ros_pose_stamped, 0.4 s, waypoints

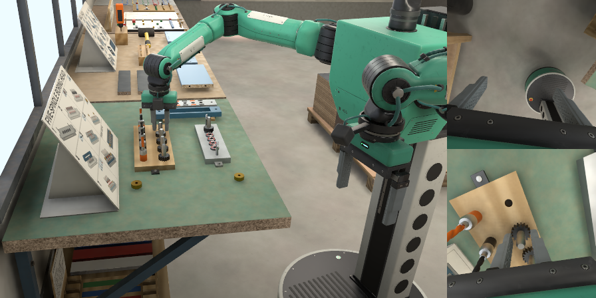R 615 -411 52, -1 0 -100, -90 43 1, 30. L 509 430 258, 0 0 -100, 0 -100 0, 110. Base. Camera 1015 911 675, -39 -80 -46, -91 42 4
right_pose: {position: {x: 0.6147, y: -0.4112, z: 0.0522}, orientation: {x: 0.535, y: -0.845, z: -0.003, w: 0.004}}
right_gripper: {position: 0.0300}
left_pose: {position: {x: 0.5087, y: 0.4301, z: 0.2577}, orientation: {x: 1.000, y: 0.000, z: -0.001, w: 0.000}}
left_gripper: {position: 0.1100}
base: {forward: 0.0000, left: 0.0000, turn_left: 0.000}

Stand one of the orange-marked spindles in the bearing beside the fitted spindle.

right_pose: {position: {x: 0.6148, y: -0.4113, z: 0.0518}, orientation: {x: 0.535, y: -0.845, z: 0.001, w: 0.005}}
right_gripper: {position: 0.0000}
left_pose: {position: {x: 0.5085, y: 0.4300, z: 0.2579}, orientation: {x: 1.000, y: 0.000, z: 0.000, w: 0.000}}
